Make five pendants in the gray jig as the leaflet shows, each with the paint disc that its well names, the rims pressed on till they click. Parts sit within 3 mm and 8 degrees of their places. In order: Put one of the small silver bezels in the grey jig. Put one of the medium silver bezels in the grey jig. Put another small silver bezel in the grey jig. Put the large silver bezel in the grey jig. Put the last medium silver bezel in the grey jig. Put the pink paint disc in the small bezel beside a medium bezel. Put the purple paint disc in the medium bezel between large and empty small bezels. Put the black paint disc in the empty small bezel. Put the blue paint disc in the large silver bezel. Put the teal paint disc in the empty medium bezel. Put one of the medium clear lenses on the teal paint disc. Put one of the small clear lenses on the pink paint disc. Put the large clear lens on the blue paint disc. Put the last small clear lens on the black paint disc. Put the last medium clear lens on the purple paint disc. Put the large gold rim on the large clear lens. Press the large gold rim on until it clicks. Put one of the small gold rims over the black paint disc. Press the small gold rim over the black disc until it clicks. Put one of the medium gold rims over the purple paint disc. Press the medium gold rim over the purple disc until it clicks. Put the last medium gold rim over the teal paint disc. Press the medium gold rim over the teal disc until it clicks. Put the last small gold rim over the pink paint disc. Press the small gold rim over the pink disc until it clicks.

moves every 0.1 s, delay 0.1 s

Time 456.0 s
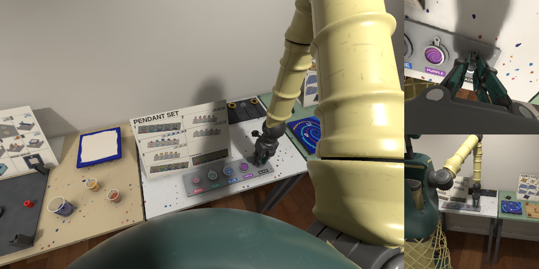C551 R569694369500600500596500527018e562516368 E484551

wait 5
R500500500500500500510
R500500500500500500508
hold
hold
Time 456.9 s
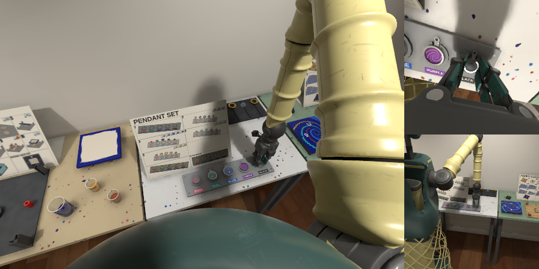C551 R569695369500600500596500527026e562516368 E484551

hold
hold
R499494499
R499489501
R499482512
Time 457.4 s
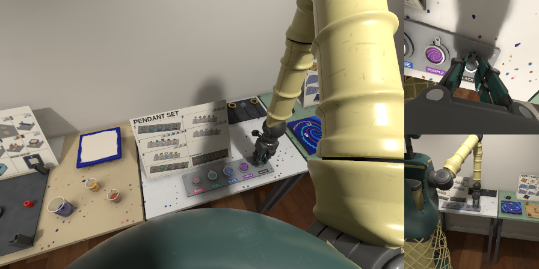C551 R569693368500600500596500527026e562515367 E484551

R499479525
R498485540
R497495552500500500532
R498500557
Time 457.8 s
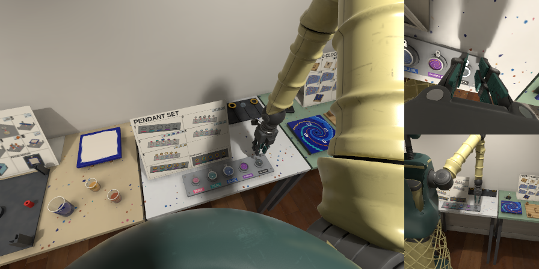C551 R569686382500600500596500527026e570509363 E484551

R497500559
R497499557
R497499556e519520505
R497499557e516521506
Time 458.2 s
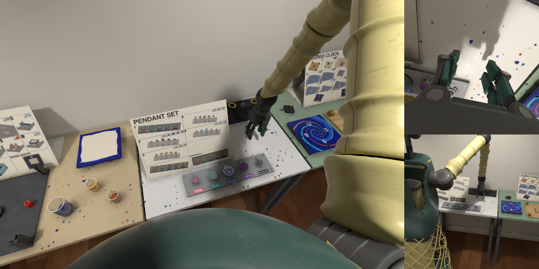C551 R568686406500600499596500527058e581515364 E484551

R497500557e510525509
R496500557e506526510
R496500556
R496499557
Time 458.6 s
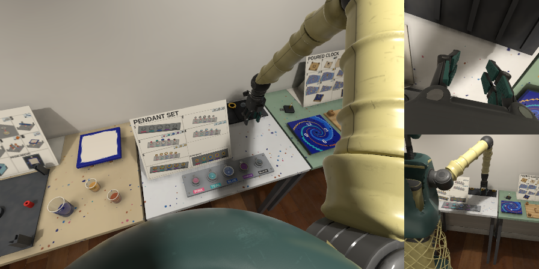C551 R567687431500600499596500527058e587526367 E484551

R496499557
R496500557
R496501556
R496505549
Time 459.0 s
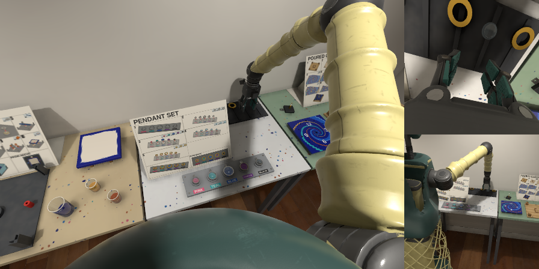C551 R567686455500600499596500527058e584540372 E484551

R496508541e490539510
R498510527e493531507
R499510515
R498506506
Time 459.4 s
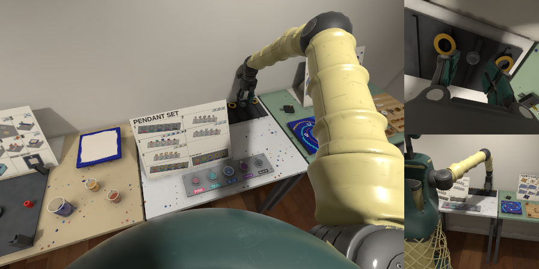C551 R566690470500600499596500527058e580556377 E484551

hold
hold
hold
hold
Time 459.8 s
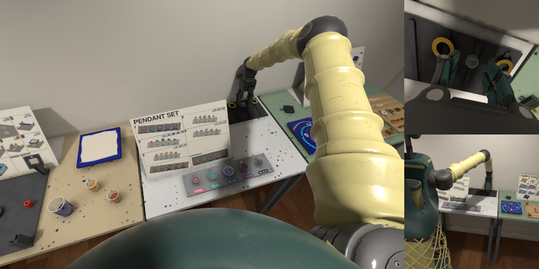C551 R566691472500600500596500527058e579559378 E484551

R500500500
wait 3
R500502500500500500480
R501506501
R500509501
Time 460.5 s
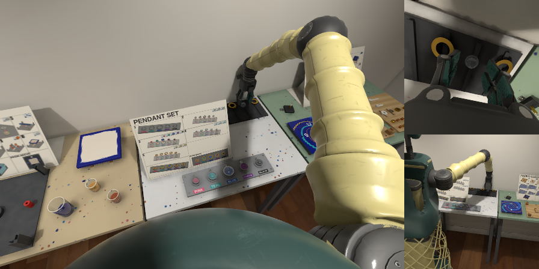C551 R566691472500600500596500527058e579559378 E484551

R500510500
R499509499
R499505499
hold
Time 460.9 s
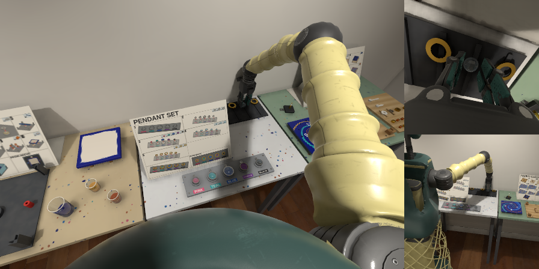C551 R566696472500600500596500527038e578563378 E484551

hold
R500499500500500500483
hold
hold
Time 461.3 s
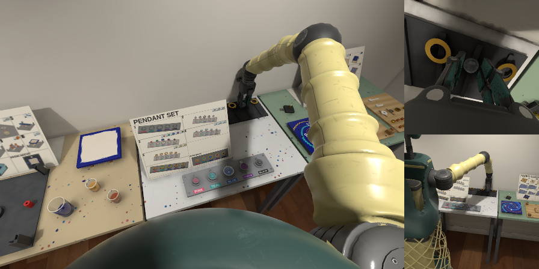C551 R566696472500600500596500527031e578563378 E484551

hold
hold
R499500499500500500493
R499500499500500500504
hold
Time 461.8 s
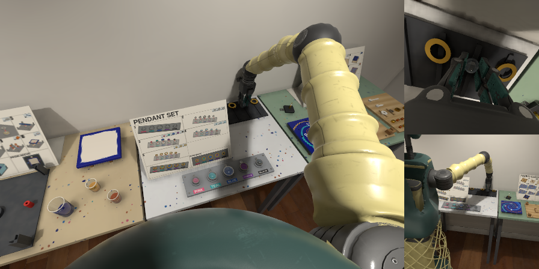C551 R566696472500600500596500527025e578563378 E484551

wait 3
R500494500
R500487499
R499475494
R498468485
